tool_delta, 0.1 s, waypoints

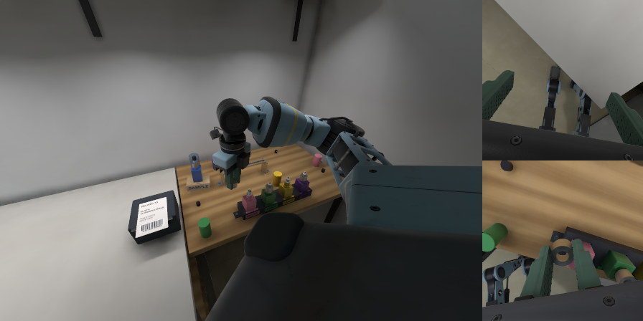R -24 337 373, -1 100 1, 58 0 82, 24. L -330 186 -36, 0 100 0, 54 0 84, 110. Head -57 34. Camera 458, 0 57 82, 100 0 0

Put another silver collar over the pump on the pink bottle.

R454518485500500476476 L500500500 E500500
